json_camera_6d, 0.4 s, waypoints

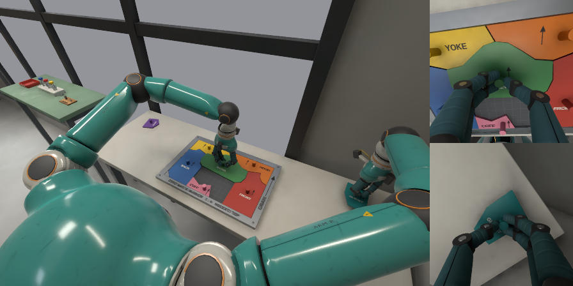R 488 167 653, 5 74 67, 94 -27 22, 3, tips 0 -10 145, 12 11 146, -12 8 146. L 38 78 765, -1 73 69, 77 44 -46, 4, tips 0 11 145, 12 -11 146, -12 -10 146. Base. Camera 597, -2 -75 -66
{"right": {"position": [0.488, 0.167, 0.653], "rotation": [-0.343, -0.612, 0.713, 0.938, -0.267, 0.222], "gripper": 0.003, "thumb": [0.000, -0.010, 0.145], "index": [0.012, 0.011, 0.146], "middle": [-0.012, 0.008, 0.146]}, "left": {"position": [0.038, 0.078, 0.765], "rotation": [0.636, -0.525, 0.565, 0.772, 0.440, -0.459], "gripper": 0.004, "thumb": [0.000, 0.011, 0.145], "index": [0.012, -0.011, 0.146], "middle": [-0.012, -0.010, 0.146]}, "base": [0.000, 0.000, 0.000]}

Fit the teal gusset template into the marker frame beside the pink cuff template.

{"right": {"position": [0.487, 0.140, 0.630], "rotation": [-0.352, -0.609, 0.711, 0.934, -0.272, 0.229], "gripper": 0.000, "thumb": [0.000, -0.004, 0.142], "index": [0.012, 0.006, 0.144], "middle": [-0.012, 0.004, 0.144]}, "left": {"position": [0.038, 0.079, 0.766], "rotation": [0.641, -0.519, 0.565, 0.767, 0.445, -0.461], "gripper": 0.000, "thumb": [0.000, 0.009, 0.145], "index": [0.012, -0.009, 0.146], "middle": [-0.012, -0.009, 0.146]}, "base": [-0.001, 0.000, 0.000]}
